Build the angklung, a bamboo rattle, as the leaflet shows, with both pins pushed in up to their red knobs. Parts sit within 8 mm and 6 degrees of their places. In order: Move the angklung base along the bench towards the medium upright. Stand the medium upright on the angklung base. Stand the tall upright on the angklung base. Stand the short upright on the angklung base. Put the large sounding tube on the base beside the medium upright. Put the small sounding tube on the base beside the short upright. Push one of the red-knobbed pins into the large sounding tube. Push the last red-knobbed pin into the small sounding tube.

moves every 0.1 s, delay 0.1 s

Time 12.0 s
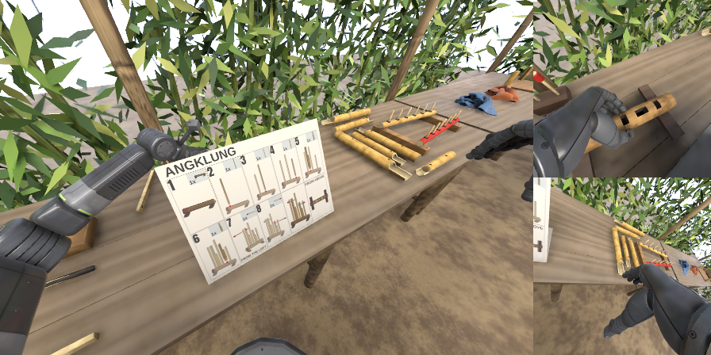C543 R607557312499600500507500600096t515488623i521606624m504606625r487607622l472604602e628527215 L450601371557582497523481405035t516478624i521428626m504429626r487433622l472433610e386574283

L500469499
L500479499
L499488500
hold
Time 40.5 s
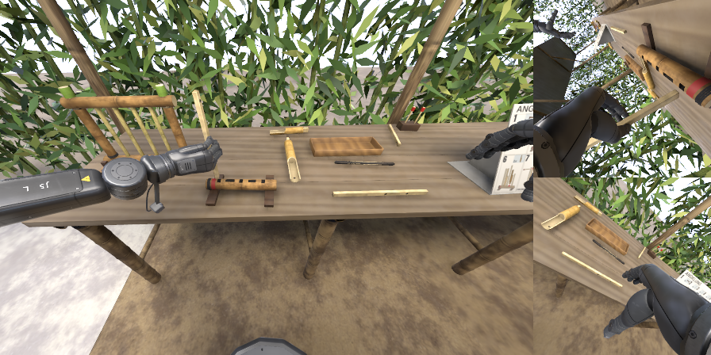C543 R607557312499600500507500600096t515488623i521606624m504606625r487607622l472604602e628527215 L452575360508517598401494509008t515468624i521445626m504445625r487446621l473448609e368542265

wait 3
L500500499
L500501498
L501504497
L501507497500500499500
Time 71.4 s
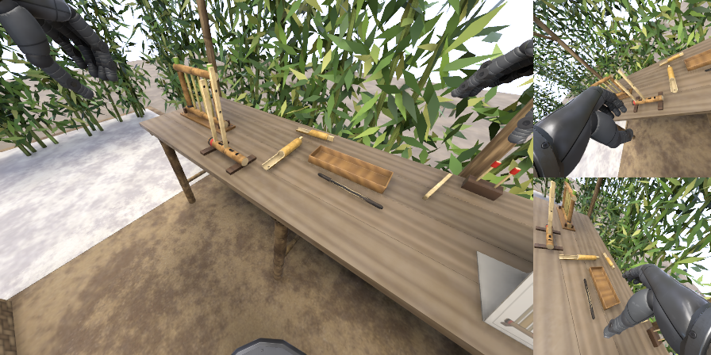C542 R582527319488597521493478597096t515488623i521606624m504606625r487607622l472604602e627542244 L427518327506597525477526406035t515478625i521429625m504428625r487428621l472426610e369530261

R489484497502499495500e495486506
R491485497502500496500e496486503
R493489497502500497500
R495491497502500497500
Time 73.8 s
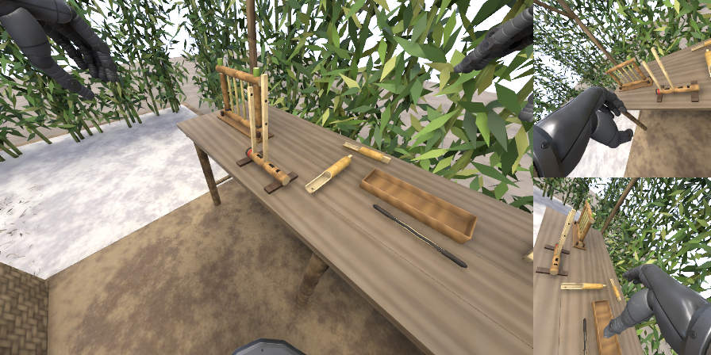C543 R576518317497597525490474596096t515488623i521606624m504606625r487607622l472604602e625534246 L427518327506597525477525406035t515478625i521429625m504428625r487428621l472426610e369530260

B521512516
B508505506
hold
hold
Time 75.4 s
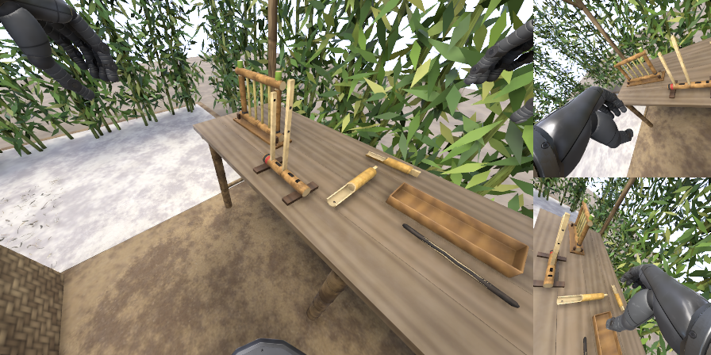C542 R583522319497597525501475597076t515501624i521591626m504593625r488593622l472596606e626536245 L427518327506597525477526406035t515478625i521429625m504428625r487428621l472426610e369530261

R536519507499520505500t500512500i500489500m500488500r500488500l500488502
R537520507499520505500t500511500i500489500m500488500r500488500l500486501
R536520507499520504500t500510500i500495500m500495500r500495500l500489500
R536519507499520504500t500502500i500495500m500495500r500495500l500496500
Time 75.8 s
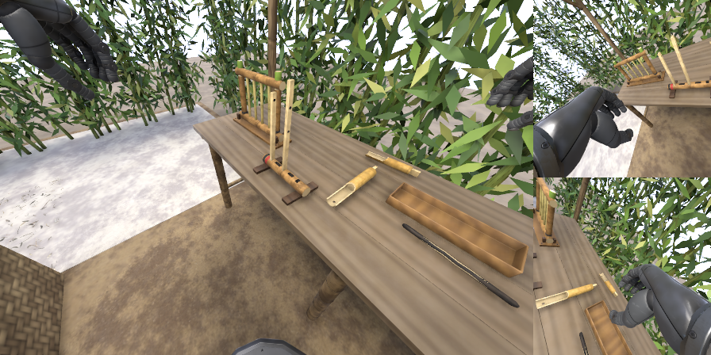C542 R597530322497597525529477593046t515516624i521577626m504577625r488577622l472582609e628541240 L427518327506597525477526406035t515478625i521429625m504428625r487428621l472426610e369530261

R536518507499519504500t500502500m500497500l500496500
R537519507499520505500t500502500m500499500
R536520507499520505500t501513497i500493498m500497499
R536520507499520504500t500501500i500498500m500499500e502503497
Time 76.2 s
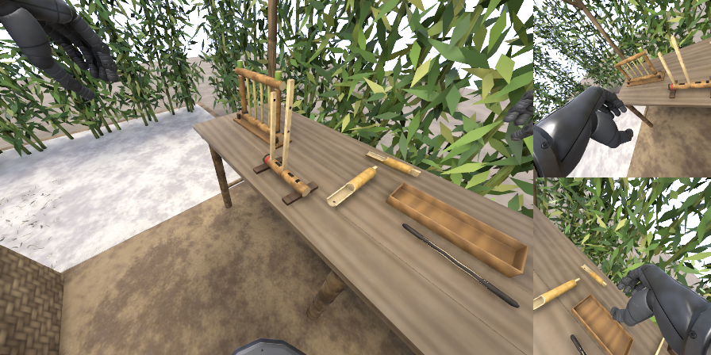C542 R612538325497597524555481581037t515521625i521572626m504572625r488572622l472575609e629544237 L427518327506597525477526406035t515478625i521429625m504428625r487428621l472426610e369530261

R536519507499520504500t500498500i500501500e501502498
R536518506500520504500
R535520504499520504500
R535521502499520503500
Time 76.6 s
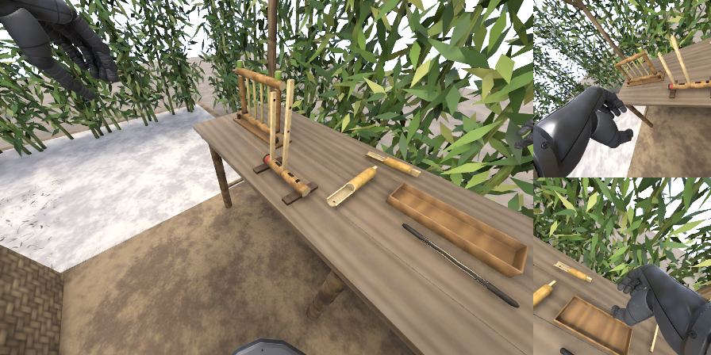C542 R627546328497597524577487563034t515523624i521571625m504571625r488572622l472574609e630545237 L427518327506597525477526406035t515478625i521429625m504428625r487428621l472426610e369530261

R533522498499520502500
R532523494499520502500
R532524491499521501500
R531523490500520501500
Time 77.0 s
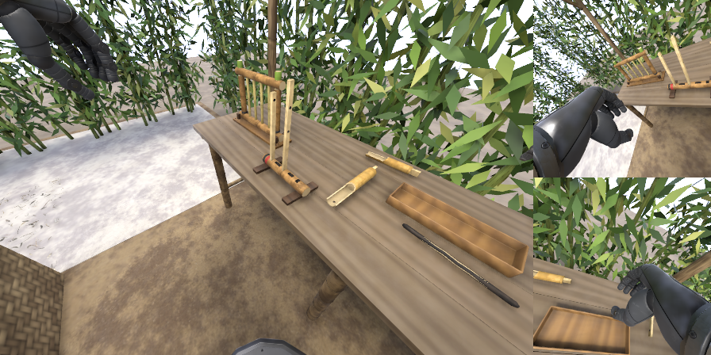C542 R641556328500598522592492538034t515522624i521571625m504571625r488572622l472574609e630547237 L427518327506597525477526406035t515478625i521429625m504428625r487428621l472426610e369530261

R531524489499520500500
R531524489499521500500
R531524490499521500500
R530524490499520501500
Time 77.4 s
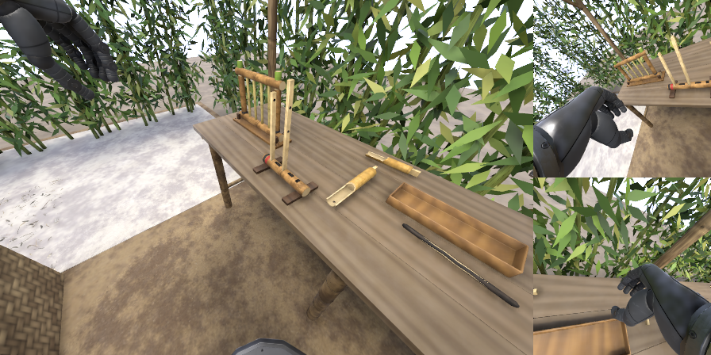C542 R655567324505598521599493510034t515522624i521571625m504571625r488572622l472574609e630550237 L427518327506597525477526406035t515478625i521429625m504428625r487428621l472426610e369530261

R530523488499520501500e499501505
R529522486499520501500
R527518482500520500500
R524516478500520500500
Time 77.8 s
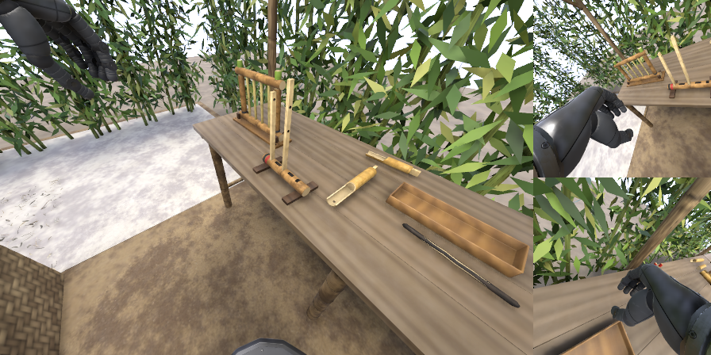C542 R667576320508598517598495482034t515522624i521571625m504571625r488572622l472574609e629550239 L427518327506597525477526406035t515478625i521429625m504428625r487428621l472426610e369530261

R522514474500521501500
R521512472501521501500
R520512472501521501500
R520511472500520501500
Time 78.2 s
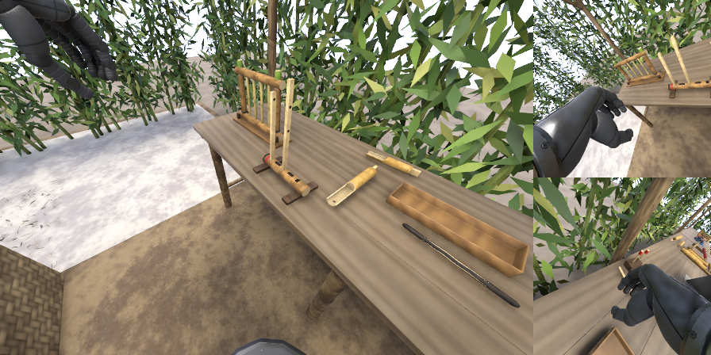C542 R677583310512598515589496454034t515522624i521571625m504571625r488572622l472574609e629552238 L427518327506597525477526406035t515478625i521429625m504428625r487428621l472426610e369530261

R520511472500520501500
R520511472500520500500
R520512472501520500500
R520512472501521501500
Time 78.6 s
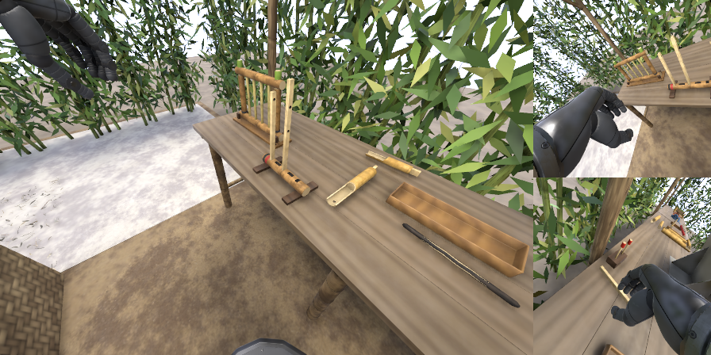C542 R686589299514598512572498431034t515522624i521571625m504571625r488572622l472574609e629553238 L427518327506597525477526406035t515478625i521429625m504428625r487428621l472426610e369530261

R520512472501521501500
R519512473500519501500
R517515476500517500500
R513519481500514500500
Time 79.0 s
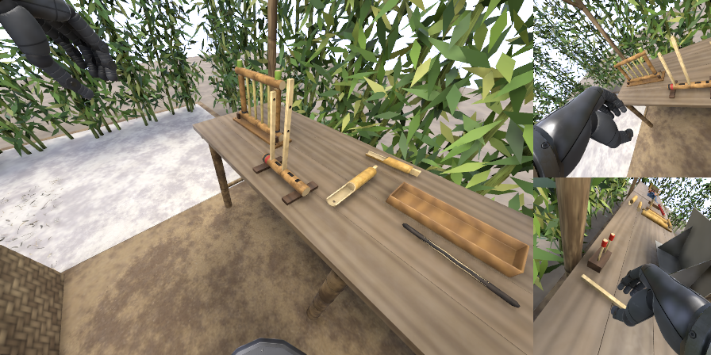C542 R694594287515598508550500413034t515522624i521571625m504571625r488572622l472574609e629554241 L427518327506597525477526406035t515478625i521429625m504428625r487428621l472426610e369530261

R509522488500509500500
R504522493500505500500
R501517497
R499510498
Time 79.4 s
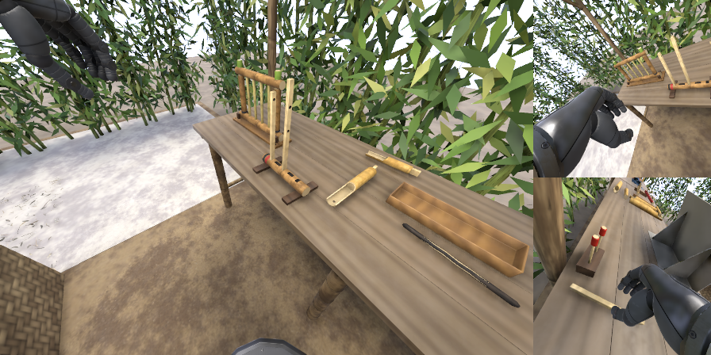C542 R699604282516599506536500407034t515522624i521571625m504571625r488572622l472574609e627557245 L427518327506597525477526406035t515478625i521429625m504428625r487428621l472426610e369530261

R499504499
hold
hold
hold
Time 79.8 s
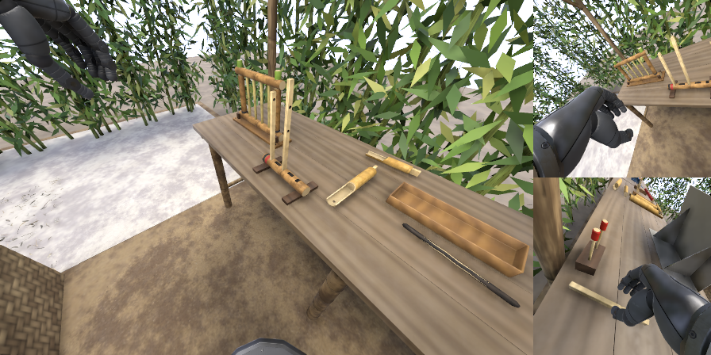C542 R699607282516599506536500407034t515522624i521571625m504571625r488572622l472574609e627558245 L427518327506597525477526406035t515478625i521429625m504428625r487428621l472426610e369530261

hold
hold
R498497500
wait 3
R499501500
R498504500
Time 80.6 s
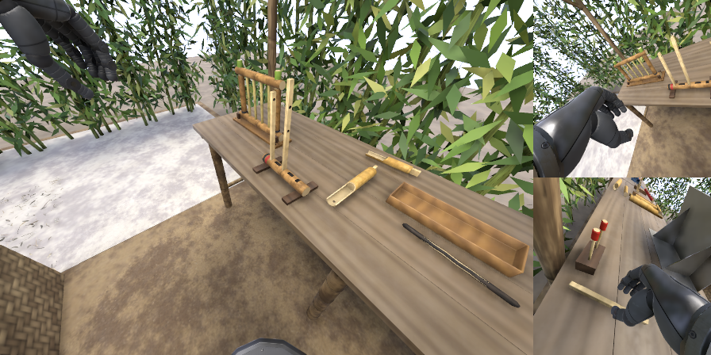C542 R699607282516599506536500407034t515522624i521571625m504571625r488572622l472574609e627558245 L427518327506597525477526406035t515478625i521429625m504428625r487428621l472426610e369530261

R497510501e499500500
R497514501
R498516501
R498516499
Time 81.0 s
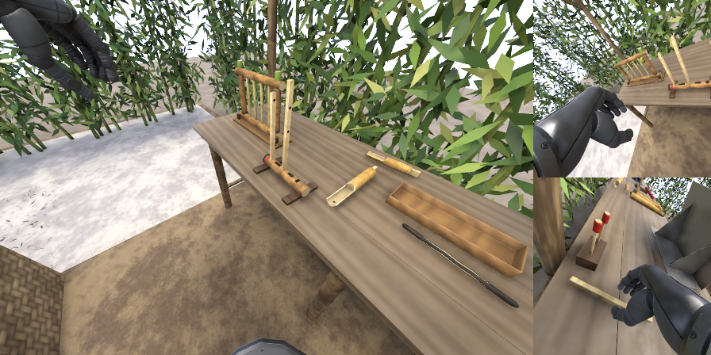C542 R698612283516599506536500407034t515522624i521571625m504571625r488572622l472574609e627559246 L427518327506597525477526406035t515478625i521429625m504428625r487428621l472426610e369530261

R499512499
R499507499
hold
hold
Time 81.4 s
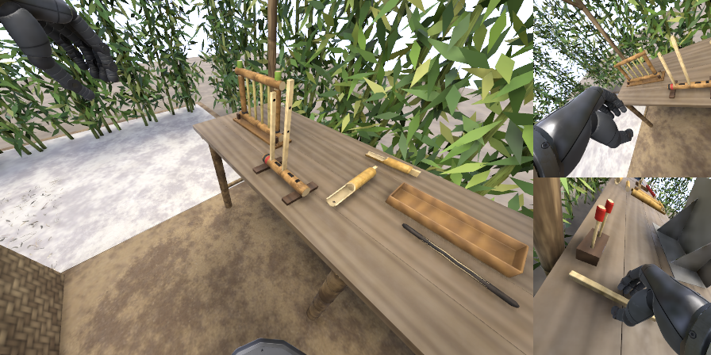C542 R698617283516599506536500407034t515522624i521571625m504571625r488572622l472574609e626561246 L427518327506597525477526406035t515478625i521429625m504428625r487428621l472426610e368530261

hold
Rt500504500i500496500m500495500r500495500l500495500
hold
Ri500496500m500495500r500495500l500495500
Rt500503500i500496500m500495500r500495500l500495500
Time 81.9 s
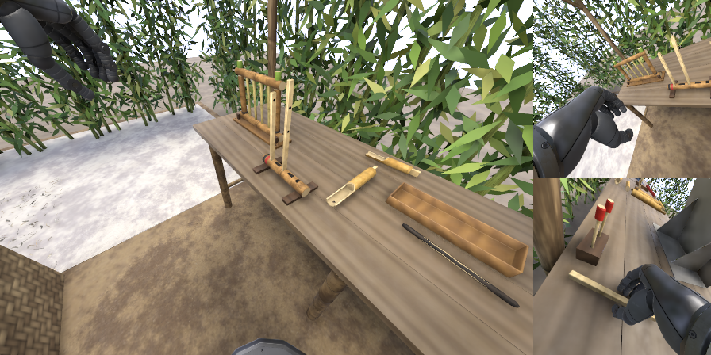C542 R698617283516599506536500407027t515526624i521568625m504567625r488568622l472570609e626561246 L427518327506597525477526406035t515478625i521429625m504428625r487428621l472426610e368530261

Rt500503500i500496500m500495500r500495500l500495500
Rt500503500i500496500m500495500r500495500l500495500
Rt500503500i500495500m500495500r500495500l500494500
Rt500503500i500495500m500495500r500495500l500494500
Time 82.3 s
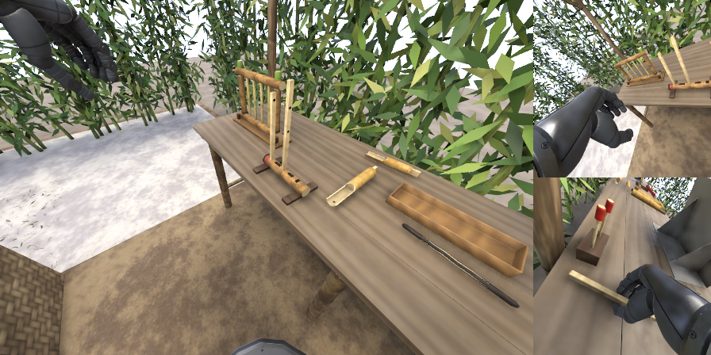C542 R698617283516599506536500407019t515529624i521563625m504561625r488562622l472564609e626561246 L427518327506597525477526406035t515478625i521429625m504428625r487428621l472426610e368530261

Rt500504500i500495500m500495500r500494500l500494500
Rt500504500i500495500m500494500r500494500l500494500
Rt499504500i500495500m500494500r500494500l501494500
Rt499499500i500495500m500500499r500499499
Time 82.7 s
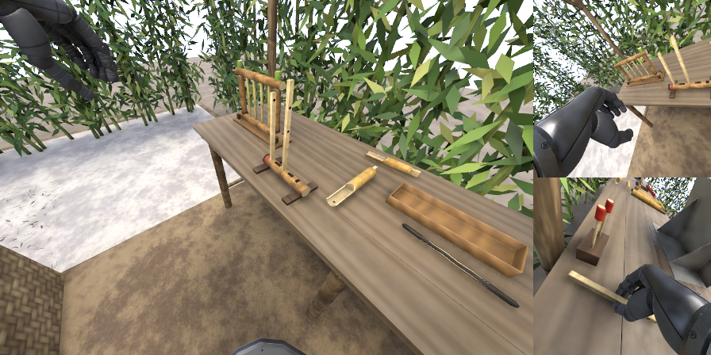C542 R698617283516599506536500407010t515531625i521556625m504555626r487555622l472556610e627561246 L427518327506597525477526406035t515478625i521429625m504428625r487428621l472426610e369530261

Ri500494500
R499499500t500507498i500499499m500497499r500498499l500497500
Rt501513497i500497498m500495499r500499500
hold
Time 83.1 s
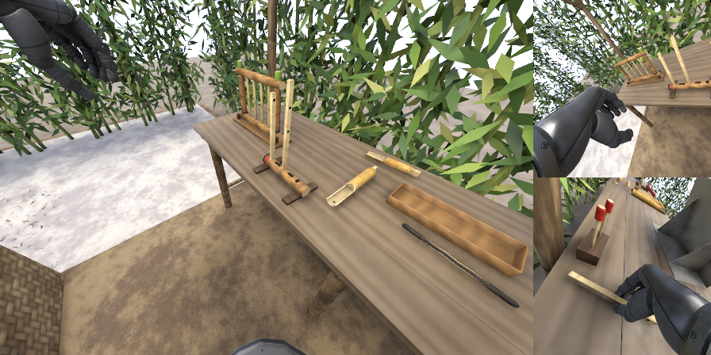C542 R698617283516599506536500407009t515530624i521554626m504554625r487554621l472552610e626561246 L427518327506597525477526406035t515478625i521429625m504428625r487428621l472426610e368530261

R499497499i499496498r500499500
R499495499i499494498
R500490499m500496498
R499483499t500509498
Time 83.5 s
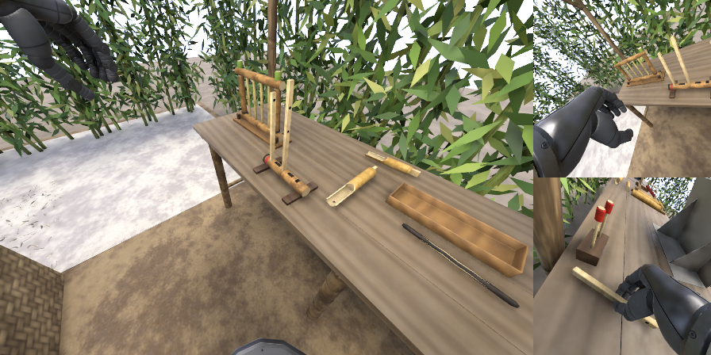C542 R698616283516599506536500407008t516532624i521556626m504554626r487553622l473550610e627561246 L427518327506597525477526406035t515478625i521429625m504428625r487428621l472426610e368530261

R499474499
R499465499
R499462499
R499464500
